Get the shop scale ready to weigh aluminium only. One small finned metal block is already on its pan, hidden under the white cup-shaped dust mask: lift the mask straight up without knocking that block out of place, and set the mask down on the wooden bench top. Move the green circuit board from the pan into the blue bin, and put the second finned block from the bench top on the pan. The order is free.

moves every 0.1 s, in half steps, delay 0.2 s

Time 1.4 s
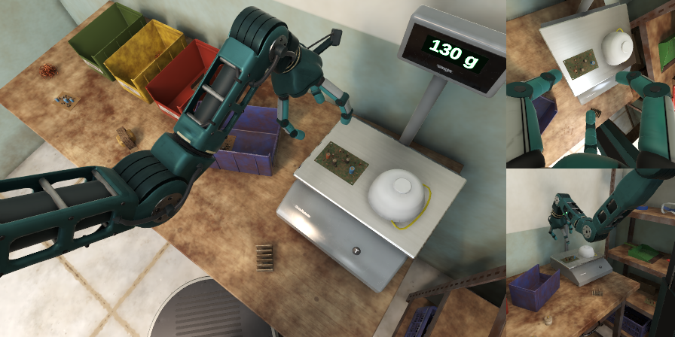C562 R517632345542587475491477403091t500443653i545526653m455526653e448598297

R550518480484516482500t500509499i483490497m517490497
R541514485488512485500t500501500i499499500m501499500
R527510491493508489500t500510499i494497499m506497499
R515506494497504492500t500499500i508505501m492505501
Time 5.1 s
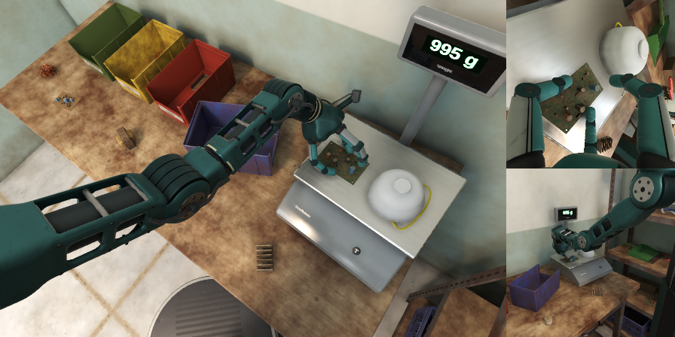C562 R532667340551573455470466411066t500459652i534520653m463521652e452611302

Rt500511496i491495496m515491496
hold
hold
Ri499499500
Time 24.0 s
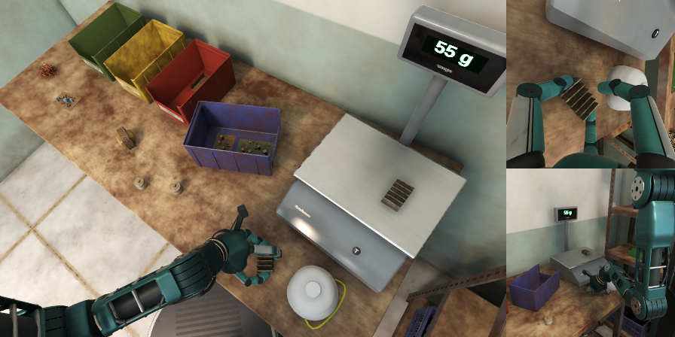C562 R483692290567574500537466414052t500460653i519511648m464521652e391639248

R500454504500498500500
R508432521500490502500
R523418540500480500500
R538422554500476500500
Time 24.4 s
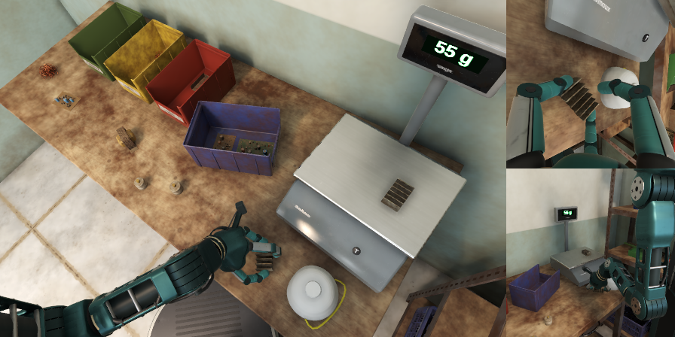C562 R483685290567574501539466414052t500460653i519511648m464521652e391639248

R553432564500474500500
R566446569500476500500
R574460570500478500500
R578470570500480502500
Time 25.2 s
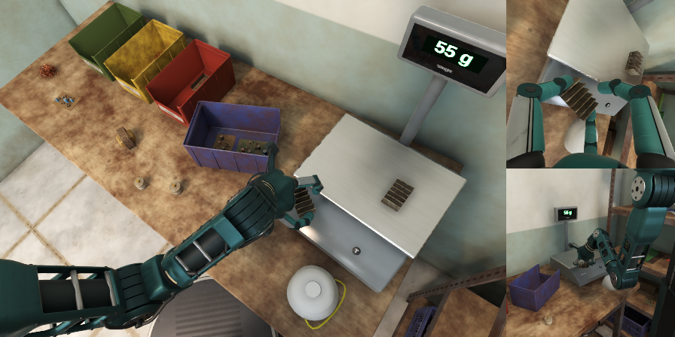C562 R510663319563574522564466431052t500460653i519511648m464521652e427638265

R576484564502484500500
R556502548502488500500
R535522528500492500500
R515530512
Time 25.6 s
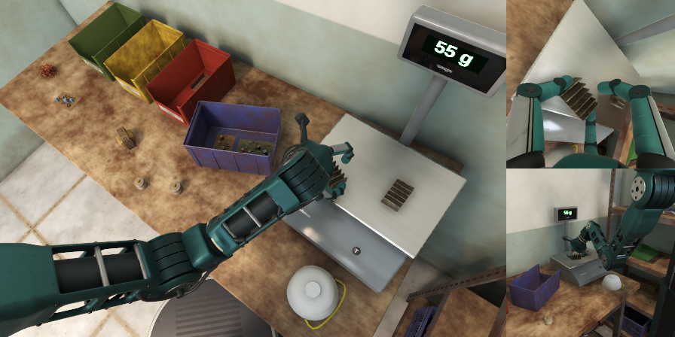C562 R527660333560574530572466440052t500460653i519511648m464521652e446629275

R502526504t500511497m515492496
R498518498t500504499m505497499
Rt500499500m499500500
Rt500499500i501501500m499501500
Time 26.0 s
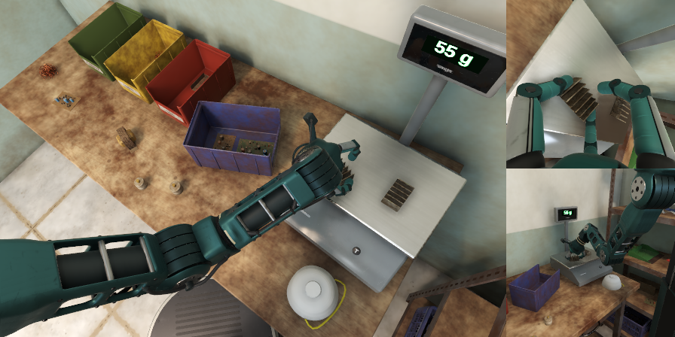C562 R530665336559574531574466441052t500460653i519511648m464521652e451626278

Rt500499500i502501500m499501500
Rt500498500i503502500m498501500
Rt500495500i508505502m495503500
Rt500491500i518510504m493504500
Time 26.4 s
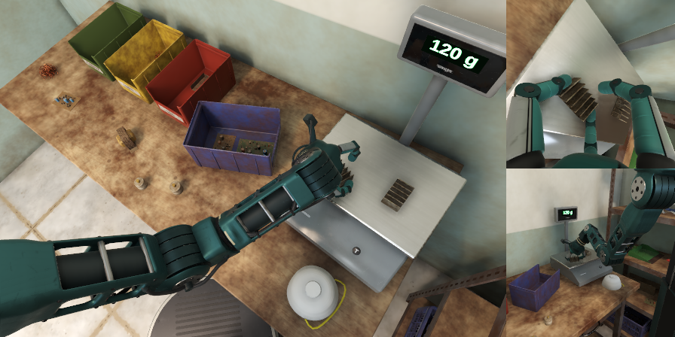C562 R530666336559574532574466441057t500457653i520511648m462522652e451626277

Rt500495500i518510504m496503500
Rt500499500i513508502m499500500
Rm502499500
Ri503502500
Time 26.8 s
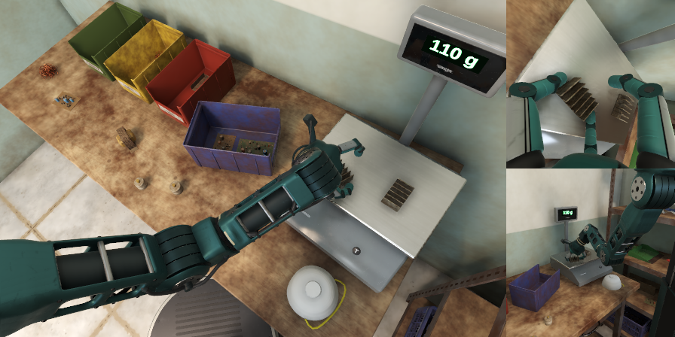C562 R530666336559574531574466441079t500450653i537521652m456525652e451626277

hold
hold
R500478500t500495500i506503501m496502500
R498452500t500489500i511506501m491505500
R489426495t500485500i514508500m486508500
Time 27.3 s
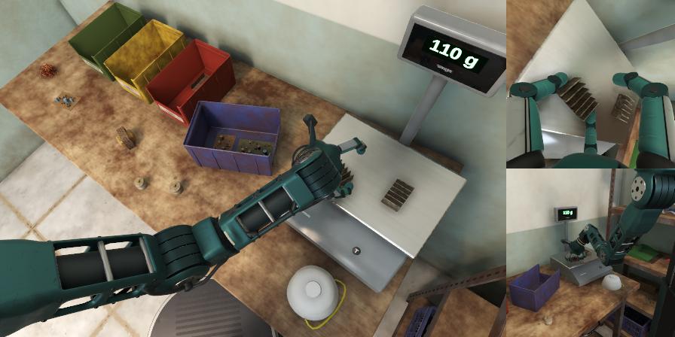C562 R530666336559574531574466441080t500451653i541524652m458524652e451626277

R481412490t500483500i515509500m485509500
R476414487t500485500i516509500m484509500
R476426487t500483500i516509500m485509500
R481444490t500487499i512507499m488507499
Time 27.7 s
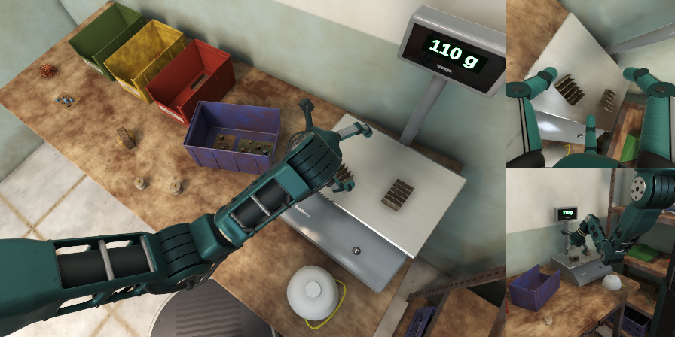C562 R527649334559574532574466441118t500432653i558533653m442534653e451625278

R487464493
R494482497500500500500t500496500
Rm499501500
hold
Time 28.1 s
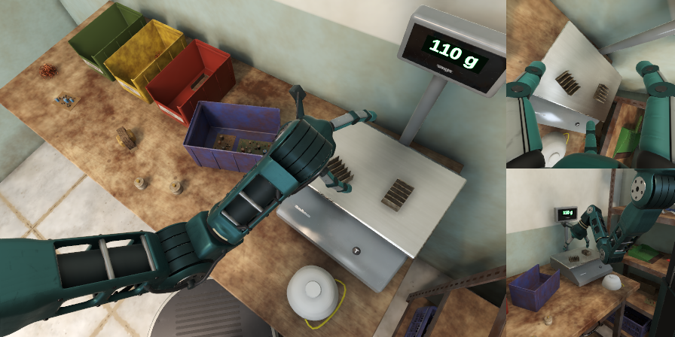C562 R523639332559574532574466441148t500417652i572542652m428542652e452625278

hold
hold
hold
hold
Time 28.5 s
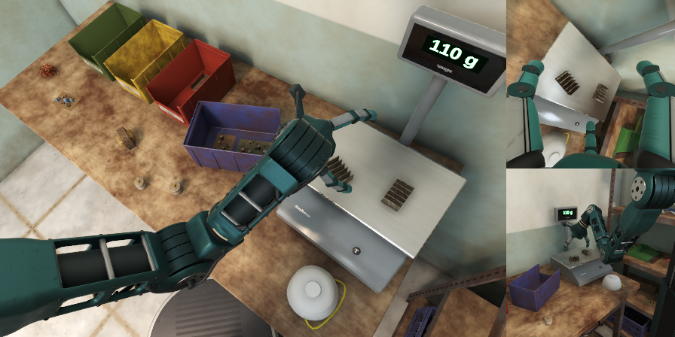C562 R523638332559574532574466441148t500415653i572542652m427542652e452625278

hold
hold
hold
hold
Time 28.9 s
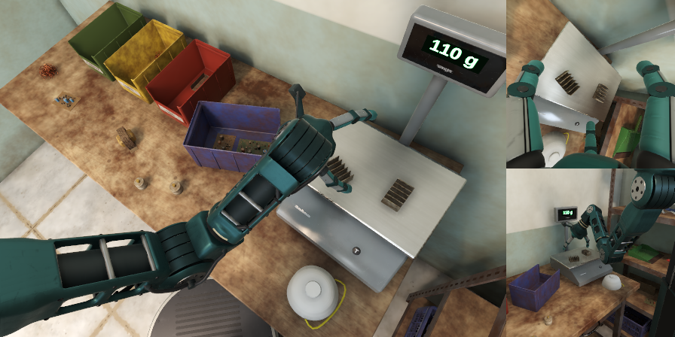C562 R523638332559574532574466441148t500415653i572542652m427542652e452625278

hold
hold
hold
hold
R500500500
done
